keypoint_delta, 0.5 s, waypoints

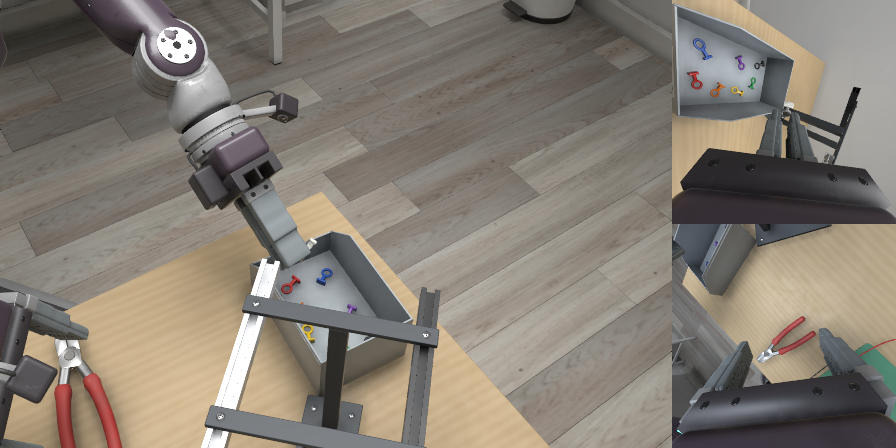R -213 547 269, 32 91 26, -4 29 -96, 94. L -21 545 424, 55 57 -61, 32 -82 -47, 12. Camera 1481, 4 76 65, 100 -5 0

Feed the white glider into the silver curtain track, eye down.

R500500501501500500501500499 L521499523417473445465448437
